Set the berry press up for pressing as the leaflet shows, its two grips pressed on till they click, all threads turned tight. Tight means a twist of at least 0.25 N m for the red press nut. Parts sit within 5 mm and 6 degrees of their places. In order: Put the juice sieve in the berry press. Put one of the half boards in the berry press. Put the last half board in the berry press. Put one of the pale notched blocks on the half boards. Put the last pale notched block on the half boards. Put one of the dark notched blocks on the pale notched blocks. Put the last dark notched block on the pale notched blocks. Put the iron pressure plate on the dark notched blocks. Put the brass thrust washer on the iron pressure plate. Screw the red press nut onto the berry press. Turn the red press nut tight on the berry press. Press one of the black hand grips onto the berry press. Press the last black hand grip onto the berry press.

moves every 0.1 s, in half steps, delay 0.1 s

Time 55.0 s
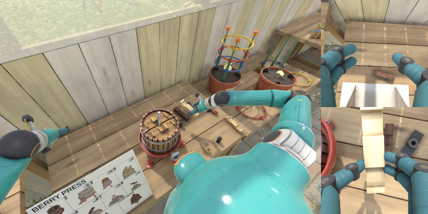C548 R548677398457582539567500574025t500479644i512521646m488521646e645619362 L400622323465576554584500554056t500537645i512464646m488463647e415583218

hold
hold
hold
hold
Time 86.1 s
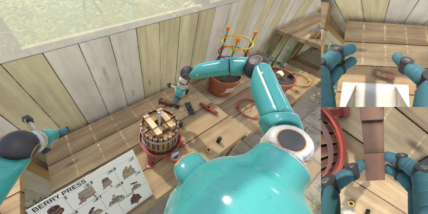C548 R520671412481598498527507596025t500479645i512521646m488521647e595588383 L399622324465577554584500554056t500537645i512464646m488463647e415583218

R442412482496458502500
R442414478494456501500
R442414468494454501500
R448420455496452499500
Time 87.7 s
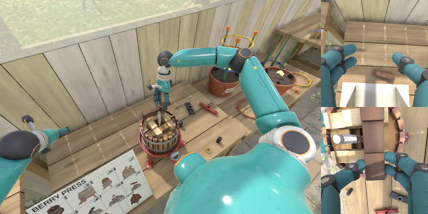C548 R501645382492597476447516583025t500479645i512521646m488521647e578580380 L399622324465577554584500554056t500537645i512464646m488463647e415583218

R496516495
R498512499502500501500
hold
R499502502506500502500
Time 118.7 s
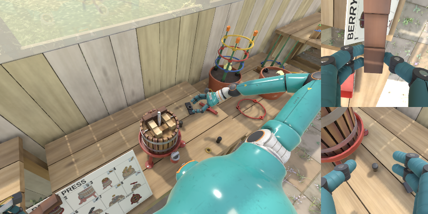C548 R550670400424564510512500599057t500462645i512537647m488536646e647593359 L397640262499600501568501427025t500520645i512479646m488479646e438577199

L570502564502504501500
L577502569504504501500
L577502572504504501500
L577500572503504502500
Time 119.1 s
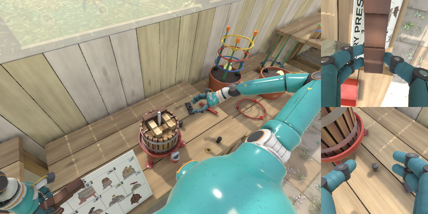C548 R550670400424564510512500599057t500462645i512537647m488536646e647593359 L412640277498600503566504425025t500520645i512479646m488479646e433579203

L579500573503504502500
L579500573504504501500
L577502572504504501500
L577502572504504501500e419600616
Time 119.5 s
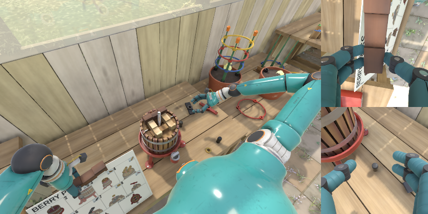C548 R550670400424564510512500599057t500462645i512537647m488536646e647593359 L430640292496600505563507423025t500520645i512479646m488479646e417594217

L578502574504504501500e438582634
L578500574504504501500e462554638
L579500573504504501500e485516630
L582500572504504501500e499494623
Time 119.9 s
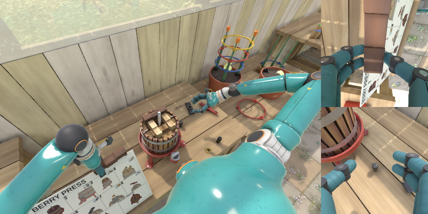C548 R550670400424564510512500599057t500462645i512537647m488536646e647593359 L446640308495600508561510421025t500520645i512479646m488479646e408605245

L580500571503504502500e510482618
L579502573503506499500e521482616
L579500573503506499500e531472608
L579500573504504501500e539476606
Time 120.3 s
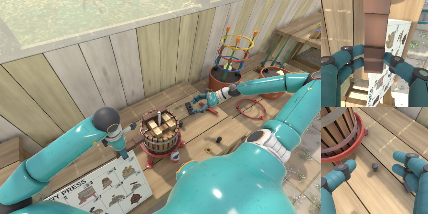C548 R550670400424564510512500599057t500462645i512537647m488536646e647593359 L464641324494599510557512419025t500520645i512479646m488479646e412601271

L579500573506504502500e544484602
L577500572504504501500
L575500571504504501500
L575500568504504501500e561484580
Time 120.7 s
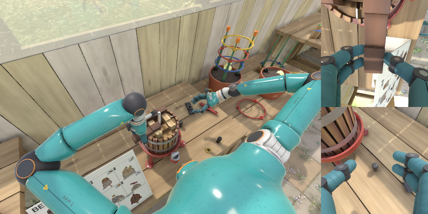C548 R550670400424564510512500599057t500462645i512537647m488536646e647593359 L480641339492599513555515418025t500520645i512479646m488479646e423599293

L571506563503504499500e560474565
L561510556504504501500e552482552
L545520540e538502540
L528524526503502499500e524510526
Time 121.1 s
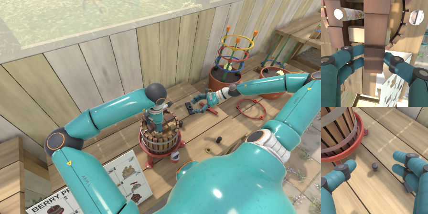C548 R550670400424564509512500599057t500462645i512537647m488536646e647593359 L494643351491598515553517417025t500521645i512479646m488479646e434596305

L513520513
hold
hold
hold
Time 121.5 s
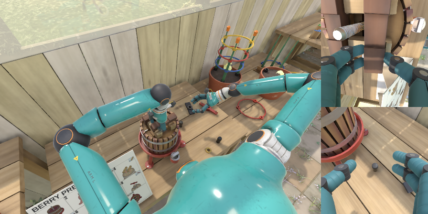C548 R550670400424564509512500599057t500462645i512537647m488536646e647593360 L495646353491598515552518417025t500521645i512479646m488479646e436597306

L503504495503500499500
L506510492503498499500
L502512494
L501510498
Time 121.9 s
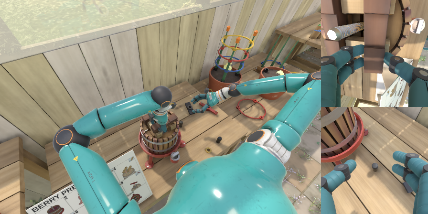C548 R550670400424564509512500599057t500462645i512537647m488536646e647593360 L496648352492598517553518417025t500521645i512479646m488479646e435598306

L501506498
L501502498497500498500
L498502503486500493500
L497502508475500490500
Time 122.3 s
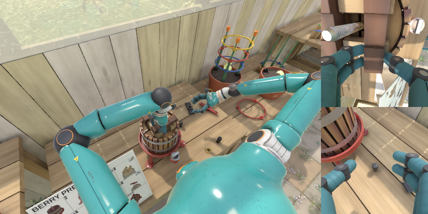C548 R550670400424564509512500599057t500462645i512537647m488536646e647593360 L496649352494599512554514417025t500520645i512479646m488479646e435599307

L499502509475500495500
L500500507482500502500
L499498502491500506500
L497498498
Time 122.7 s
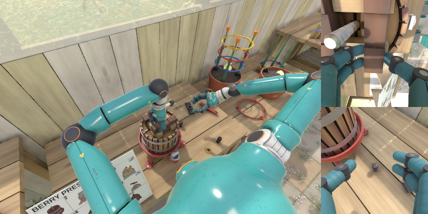C548 R550670400424564509512500599057t500462645i512537647m488536646e647593360 L496649353494600498554502416025t500521645i512479646m488479646e439600310

L497502498
L498506499
L502506501
hold
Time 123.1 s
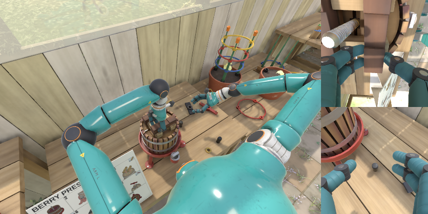C548 R550670400424564509512500599057t500462645i512537647m488536646e647593360 L495649352494600498554502416025t500521645i512479646m488479646e439600310

L502504501
L500506500
L498504499
L497502498
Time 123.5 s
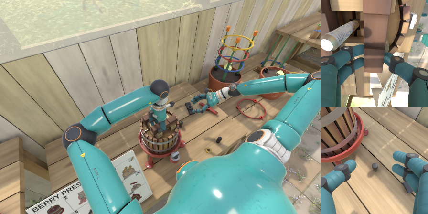C548 R550670400424564509512500599057t500462645i512537647m488536646e647593360 L495650352494600498554502416025t500521645i512479646m488479646e438600310

L497502498502500497500
L497504498504500493500
L497508498506500492500
L496508499506500492500
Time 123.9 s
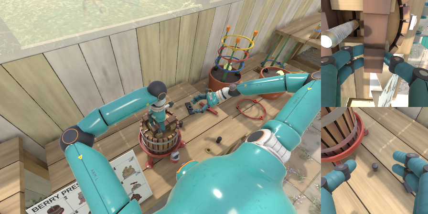C548 R550670400424564509512500599057t500462645i512537647m488536646e647593360 L495651352498600501554502416024t500520644i512479646m488478646e436602308

L497508501
hold
L500500500500500500500
hold
hold
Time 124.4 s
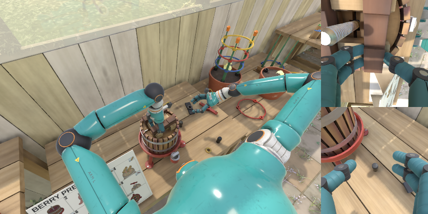C548 R550670400424564509512500599057t500462645i512537647m488536646e647593360 L495651352501600502554502416024t500520644i512479646m488478646e434603307

L500490500t500477490
L500478500
L500474500
L502476501
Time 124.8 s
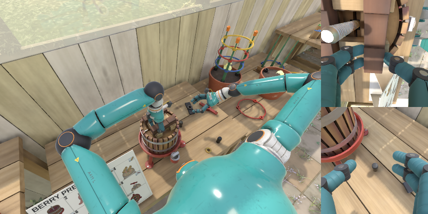C548 R550670400424564509512500599057t500462645i512537647m488536646e647593360 L495649352500600502554502416025t500520645i512479646m488479646e435601307

L500486500
L500494500
hold
hold
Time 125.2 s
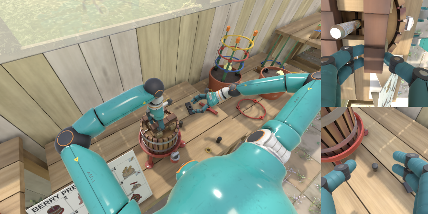C548 R550670400424564509512500599057t500462645i512537647m488536646e647593360 L495646352500600502554502416025t500520645i512479646m488479646e435600307

L503500499505500503500
L504502498510500507500
L507502497515498510500
L507502497517498511500
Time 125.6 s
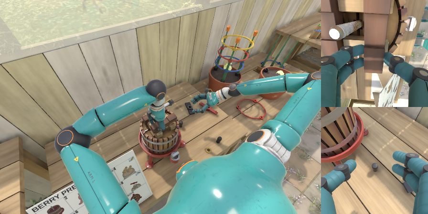C548 R550670400424564509512500599057t500462645i512537647m488536646e647593360 L495646352496600509554510417025t500520645i512479646m488479646e435599307

L507502497515500510500
L504504498510500507500
L501506498
L501508498
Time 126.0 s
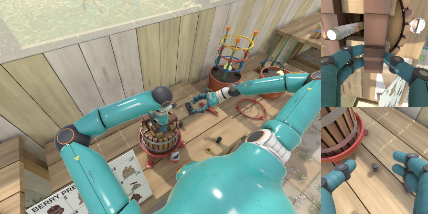C548 R550670400424564509512500599057t500462645i512537647m488536646e647593360 L496647352490598516554519418025t500520645i512479646m488479646e436598307

L501508498
L501504498495500497500
L499502502486500493500
L497502508476500489500
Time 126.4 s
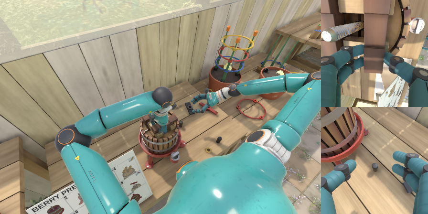C548 R550670400424564509512500599057t500462645i512537647m488536646e647593360 L496648352493599512554514417025t500520645i512479646m488479646e436599307

L496502509476500496500
L498500506481500504500
L499498502489500505500
hold
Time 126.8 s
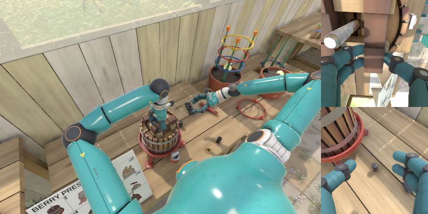C548 R550670400424564509512500599057t500462645i512537647m488536646e647593360 L496649353493600497554502416025t500520645i512479646m488479646e439600310

L497502498
L498504499
L502504501
L503504502
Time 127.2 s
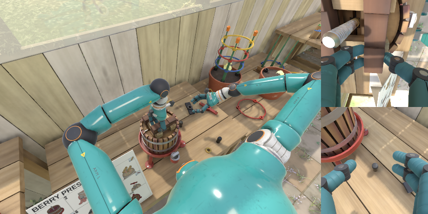C548 R550670400424564509512500599057t500462645i512537647m488536646e647593360 L496649352493600497554502416025t500520645i512479646m488479646e439600310

L503504502
L502504501
L498504499
L497502498501500498500
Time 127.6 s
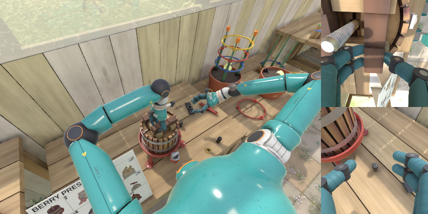C548 R550670400424564509512500599057t500462645i512537647m488536646e647593360 L496650353493600497554502416025t500520645i512479646m488479646e439600310

L497502498502500497500
L497504498504500493500
L497504498506500492500
L497504498506500492500
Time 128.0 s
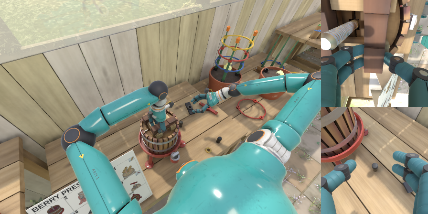C548 R550670400424564509512500599057t500462645i512537647m488536646e647593360 L495651352497600500554502416025t500520645i512479646m488479646e436602308

hold
L500502500501500498500
hold
hold
L500502500
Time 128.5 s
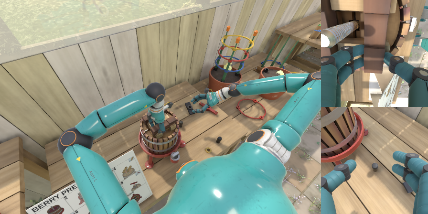C548 R550670400424564509512500599057t500462645i512537647m488536646e647593360 L495652352499600502554502416025t500520645i512479646m488479646e435603307

L500506500t500482494i500517494m500516495
L500506500t500494498i500506498m500505498
Lt500501500i500499500m500499500e498492496
Lt500502500i500498500m500498500
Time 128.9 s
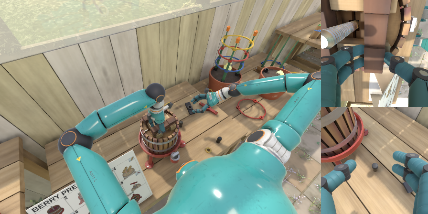C548 R550670400424564509512500599057t500462645i512537647m488536646e647593360 L495652352499600502555502416027t500522645i512478646m488478646e435602307

Lt500503500i500497500m500497500
Lt500503500i500497500m500497500
hold
Lt500502500
Lt500502500i500499500m500499500
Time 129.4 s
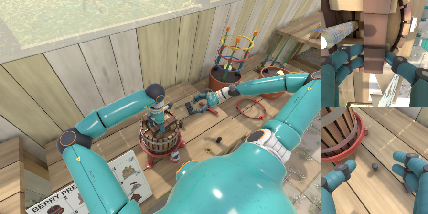C548 R550670400424564509512500599057t500462645i512537647m488536646e647593360 L495653352499600502554502416036t500527645i512474646m488474646e435602307

Lt500502500
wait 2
R504506519499514494500 L498478499
R509514537497526491500 L497458498501498498500
R508516542497528491500 L491456496502496497500
